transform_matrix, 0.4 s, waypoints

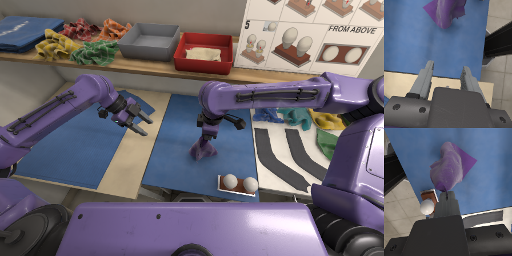R 366 -64 249, 0 -1 -100, 98 -19 0, 2. L 405 188 254, -10 -49 -87, -98 20 0, 50. Base. Head 0 57. Camera 120 0 695, 54 0 -84, 0 -100 0
right matrix: 0.191 0.982 0.003 0.366 0.981 -0.191 -0.007 -0.064 -0.006 0.004 -1.000 0.249; gripper: 0.002
left matrix: -0.167 -0.981 -0.101 0.405 -0.850 0.195 -0.489 0.188 0.499 0.005 -0.867 0.254; gripper: 0.050
base: 0.000 0.000 0.000
head: 0.000 1.001

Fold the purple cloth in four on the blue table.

right matrix: 0.203 0.979 -0.005 0.358 0.979 -0.203 -0.009 -0.063 -0.010 -0.003 -1.000 0.325; gripper: 0.004
left matrix: -0.167 -0.981 -0.101 0.405 -0.850 0.195 -0.489 0.188 0.499 0.004 -0.867 0.254
head: 0.002 1.002
